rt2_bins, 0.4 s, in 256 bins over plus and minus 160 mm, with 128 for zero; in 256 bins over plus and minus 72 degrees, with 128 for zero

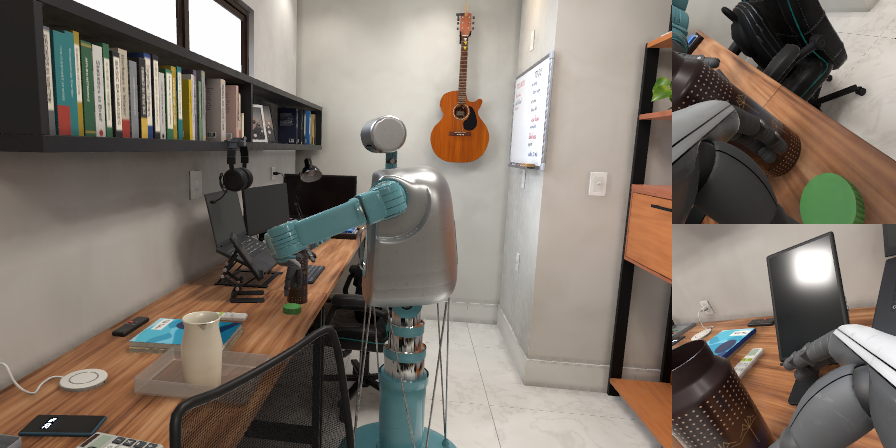R 437 -230 897, -23 85 -47, 97 26 0, 96, tips 15 -12 123, 21 106 124, 4 106 125. L 409 -29 837, 1 0 -100, 17 99 1, 85, tips 15 3 125, 21 -97 125, 4 -97 125. Camera -15 1672 1344, 16 -98 -15, -99 -16 2

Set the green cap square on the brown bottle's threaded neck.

0 128 128 128 128 128 128 0 128 128 128 128 128 128 128 128 128 127 124 126 128 129 128 27 128 128 128 128 128 128 128 128 128
